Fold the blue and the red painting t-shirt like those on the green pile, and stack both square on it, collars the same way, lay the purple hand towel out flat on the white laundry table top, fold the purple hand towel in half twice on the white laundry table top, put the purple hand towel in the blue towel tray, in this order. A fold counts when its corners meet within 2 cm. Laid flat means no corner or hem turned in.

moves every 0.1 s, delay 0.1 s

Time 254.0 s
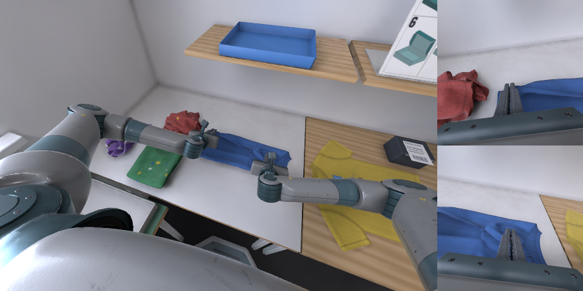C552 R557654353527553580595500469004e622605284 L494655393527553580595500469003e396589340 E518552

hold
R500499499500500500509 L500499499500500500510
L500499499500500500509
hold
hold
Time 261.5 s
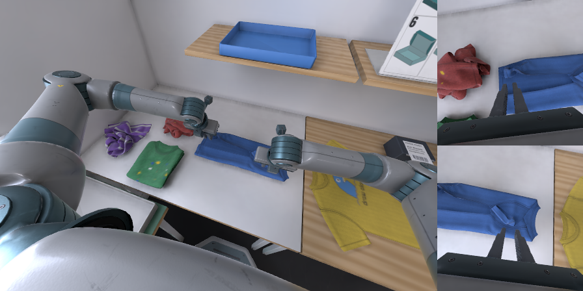C552 R551645335513592538595500468026e624593290 L488646374512592538595500469000e397566347 E518552

R506501521495500502500 L519502510494500504500
R508501526494500502500 L522504512493500505500e536496515
R510502531493500503500 L526506513492499505500e542496516
R511503535492500503500 L527508514492499506500e545499515
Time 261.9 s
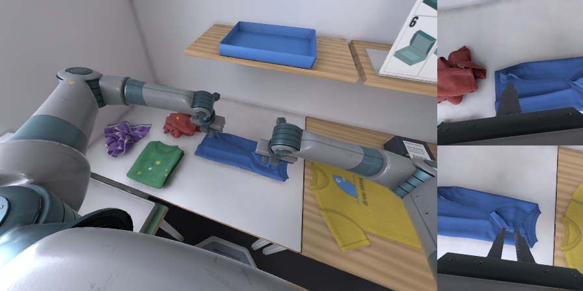C552 R553645342511594532595499468026e624591291 L494647378508595531595502468000e405566351 E518552

R513506538492500503500 L528511512491499507500e547504513
R513508539492500503500 L528512511491499506500e547505511
R511510533493500503500 L527514509493500504500
R509511525494500503500 L524514507497500502500
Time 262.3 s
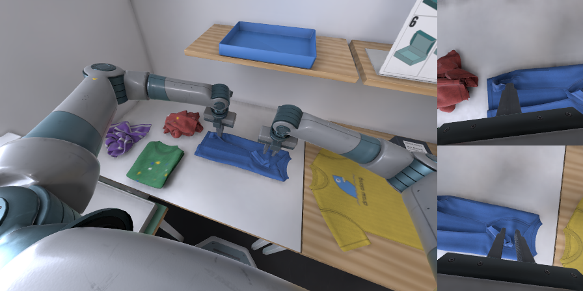C552 R557648354508597523595499468026e622588294 L503650383501598521595506469000e420566356 E518552

R505514515 L520514505
R503516508 L516513504
R501517504 L513511503
R501515501500500500500 L510509502
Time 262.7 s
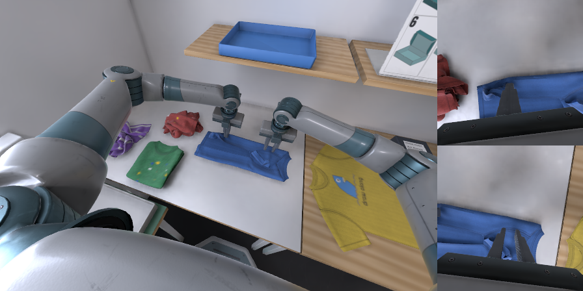C552 R559652361506598517595500468026e620589295 L510656385499598518595507469000e430568357 E518552

R500510500 L506506500
R500505499
hold
hold
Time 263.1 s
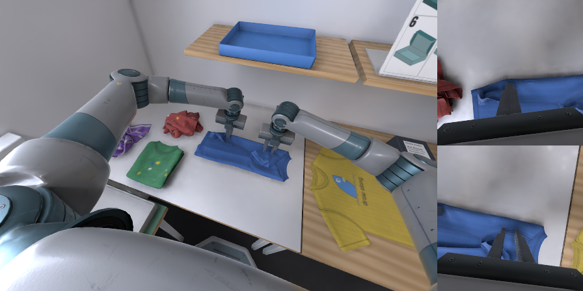C552 R559657362506598517595500468026e619591295 L512658386499598518595507469000e432570357 E518552

hold
hold
R499499498 L498499500
R498499496 L496499501
R497499494 L494499501
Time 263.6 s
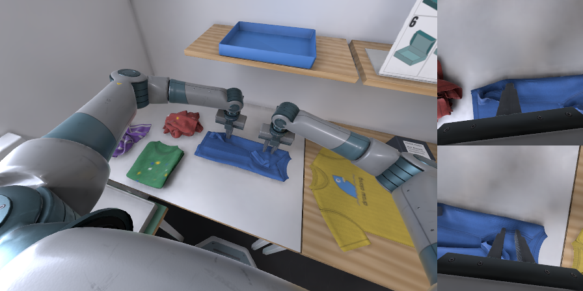C552 R559657362506598517595500468026e619591295 L512658386499598518595507469000e432570357 E518552

R497499493 L492499501
R496499492 L491499501
R496499491 L490499501
R495499489 L489499501
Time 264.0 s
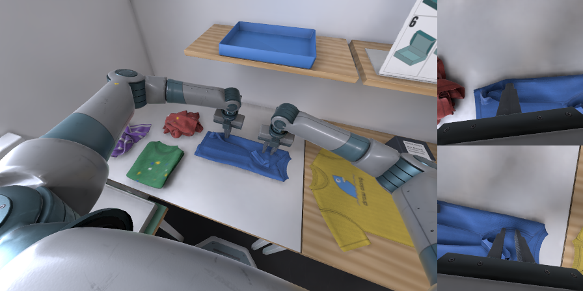C552 R558657360506598517595500468026e620592294 L510658386499598518595507469000e430570357 E518552

R494500488e501500499 L488499501
R493500487 L486499501
R492499486 L485499501
R492499484 L482499501
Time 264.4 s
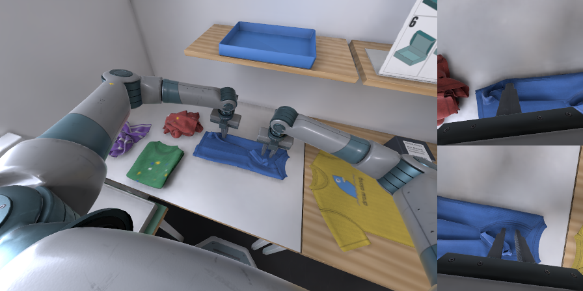C552 R556657356506598517595500468026e620592294 L506658387499598518595507469000e426570356 E518552

R491499482 L481499500
R491500481 L479499499
R490500480 L478499498e483496497
R490500479 L477499496
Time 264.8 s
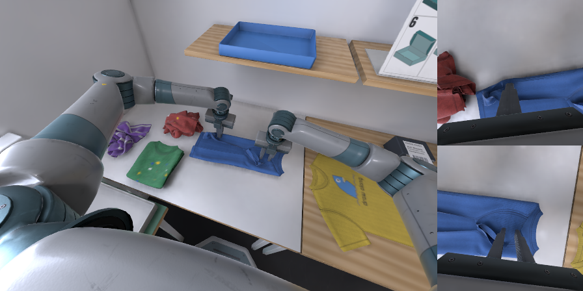C552 R553657351506598517595500468026e620593293 L500659387499598518595507469000e421570355 E518552

R490499478 L477498494
R490499478 L477499491
R490499478 L478499489
R491499478 L480499486
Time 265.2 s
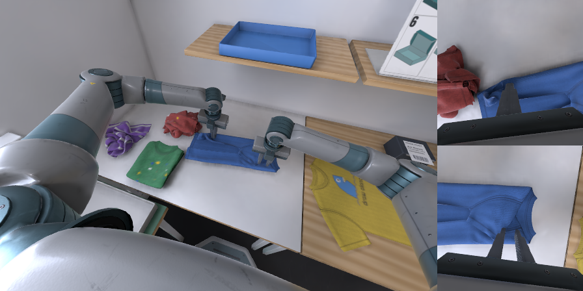C552 R550657344506598517595500468026e620595292 L492658386499598519595507469000e413568353 E518552

R492499478 L481499484
R493498479e501501498 L485498483
R494497480 L489498484
R495495482 L493496485
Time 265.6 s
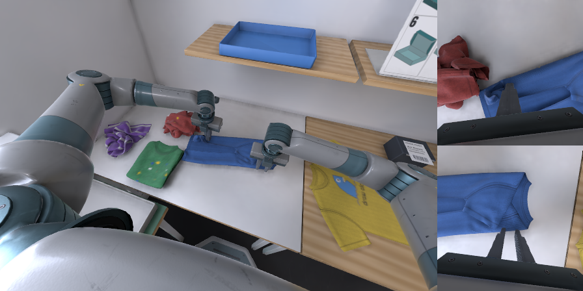C552 R547657337506598517595500468026e620597291 L486658381499598519595507469000e407568351 E518552

R496495484 L496494485
R497493486 L498491487
R499492488 L500490488
R500491490 L501490489
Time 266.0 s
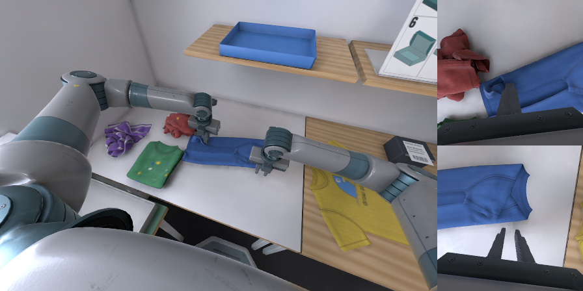C552 R546656332506598517595500468026e621597290 L484657377499598519595507469000e404568350 E518552

R501491491 L501490490
R501492493 L502491491
R501492494 L502491492
R501493494 L503492493
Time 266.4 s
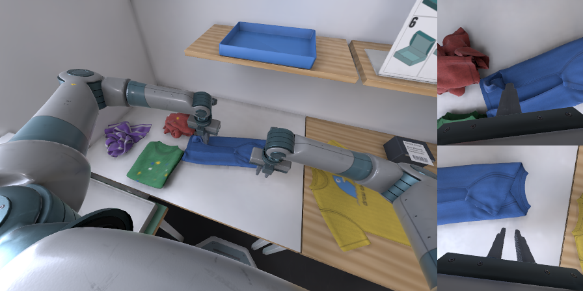C552 R546653329506598517595500468026e621596290 L484654374499598519595507469000e403567350 E518552

R501493495 L503493494
L502495496
R500497498
hold
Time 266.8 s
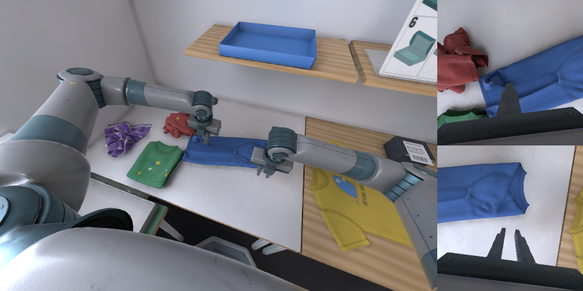C552 R546651328506598517595500468026e622596290 L485652372499598518595507469000e404566350 E518552

hold
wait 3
Le502496501
hold
R501500499e501494497 Le504494501
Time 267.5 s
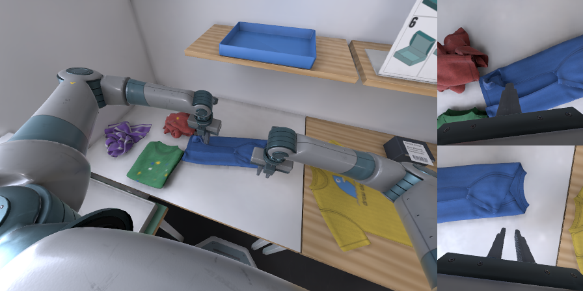C552 R546651328506598517595500468026e622596290 L485652372499598518595507469000e404566350 E518552

Re501493496 Le504494501
Re501490494 L501500498e505493500
Re500490494 Le505493500
R500500499500499500500e499489493 Le505492500
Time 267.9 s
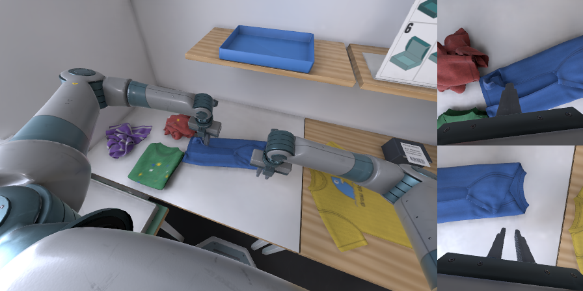C552 R546655328506598517595500468026e622597289 L485655372499598518595507469000e404567350 E518552

Re499489493 L500500499e505491499
Re499488493 Le505489499
Re499487493 Le505489499
Re499487493 Le506489499
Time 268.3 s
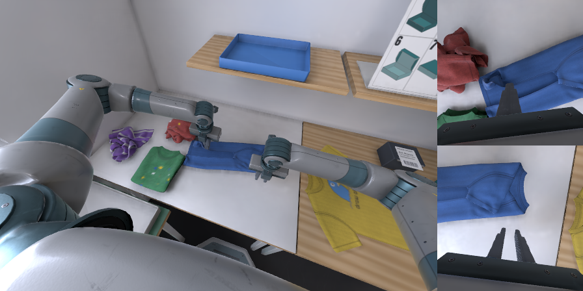C552 R546662328506598517595500469026e621601287 L485663372499598518595507469000e406571350 E518552

Re498487493 Le505490498
Re498486493 Le506490498
Re498486493 Le506489498
Re497485493 Le506489498
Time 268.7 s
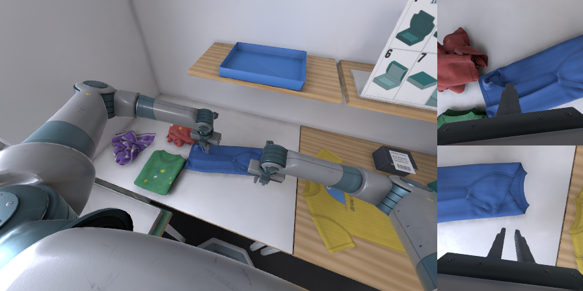C552 R546671328506598516595500469026e621605285 L485672372499598518595507469000e407576349 E518552

Re497485493 Le507489498
Re497485493 Le507489498
Re497485493 Le507489498
Re497484494 L500498499e507488498
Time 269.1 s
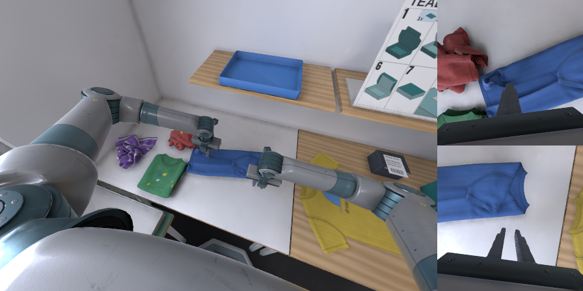C552 R546680328506598516595500469026e620609282 L485681372499598518595507469000e409581349 E518552

R500498499e496484494 Le507488498
Re496485495 L500498499e507489498
Re497488496 Le506492498
Re498491497 Le505494498
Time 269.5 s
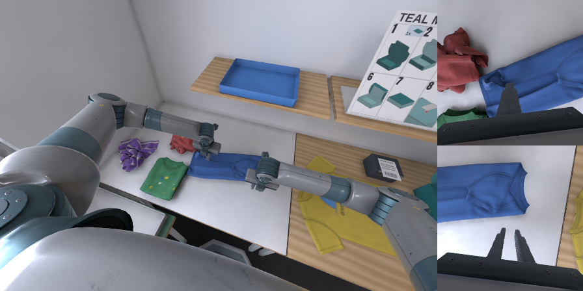C552 R546688328506598516595500469026e618612281 L485689372499598518595507469000e411585348 E518552

Re498493498 Le504496499
R500498499
L500498499
hold
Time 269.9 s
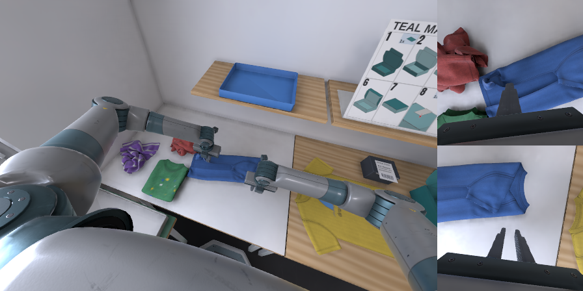C552 R546693328506598517595500469026e618614280 L485694372499598518595507469000e411588347 E518552

hold
R500498503500498500474 L500498498500499500500
R500499508499496500500 L499498497499498500500
R499499514498493500500 L498499496
R498499517498491500500 L497499495498498500500
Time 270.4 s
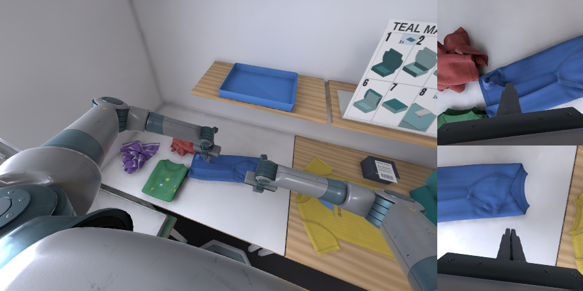C552 R546692329505598516596500471000e617614280 L485693371499598518595507470000e411588347 E518552

R498499522497488500500 L497499494497497499500
R498499525497486500500 L497499494497496499500
R498498530496483500500 L496499493496495499500
R498498532496481499500e485482524 L496500493496494499500
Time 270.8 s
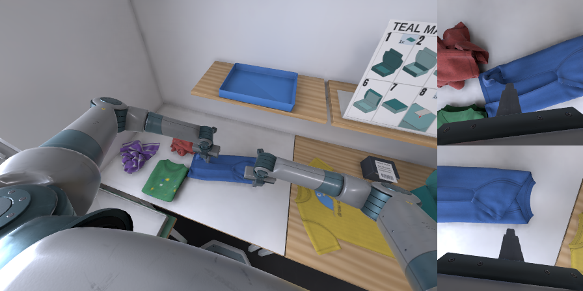C552 R545693336504599514599499483000e615611285 L484693370499599515596505473000e410588347 E518552

R497498533495478499500e482481526 L496501494495494499500
R498499533495477499500e481482525 L497502494495494499500
R498500531495477500500e480485523 L497505495494494499500
R499501528496479500500 L497507496495494499500
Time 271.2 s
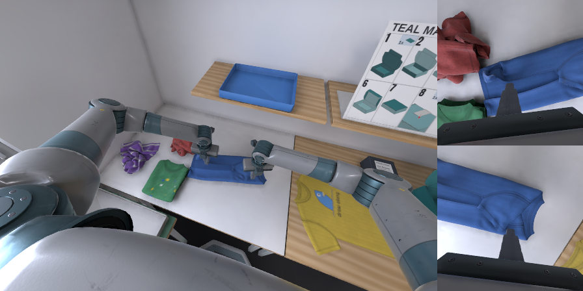C552 R544693347502600508600497507000e610605293 L483695368499600510598503479000e409589346 E518552

R499505523496481500500 L497510497495495500500
R499509519497482500500 L498511497496495500500
R500512515497485501500 L498511497496496500500
R500513511498487501500 L499510498497497500500
